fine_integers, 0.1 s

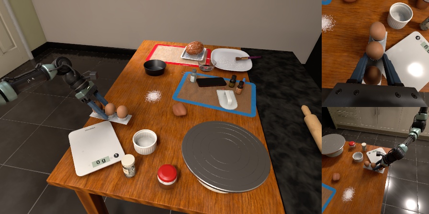R 538 128 64, 42 -41 -81, -70 -71 0, 40. Camera 399 -504 606, 41 65 -64, 85 -53 0
53828,12751,6431,25788,-10611,8375,3968

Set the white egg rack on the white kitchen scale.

50237,10192,6535,25069,-11667,8126,3418
